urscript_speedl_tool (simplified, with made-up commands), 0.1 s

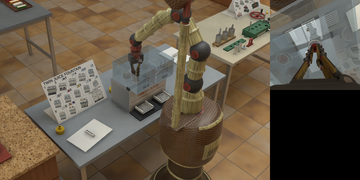R 17 1366 1941, 1 100 -1, -93 0 -38, 12. Base. Camera 1616, 1 61 79, 100 -1 0

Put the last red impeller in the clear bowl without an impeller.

speedl(in_tool([-0.002, -0.002, 0.019, 0.00, 0.00, 0.00]), a=5)
rq_move(241)
set_base([0.000, 0.000, 0.00])
